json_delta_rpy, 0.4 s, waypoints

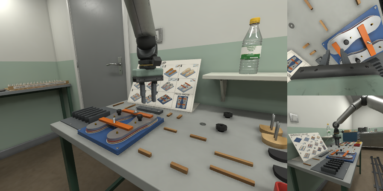R 591 -53 91, 0 -1 -100, -86 50 0, 34. Base. Camera 168 -341 222, 78 58 -22, 59 -81 -3

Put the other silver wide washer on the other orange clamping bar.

{"arm": {"position": {"x": 0.0, "y": 0.1, "z": 0.0}, "rotation": {"roll": 0.1, "pitch": 0.0, "yaw": 0.0}}, "base": {"forward": -0.9, "left": -91.4, "turn_left": 0.1}}
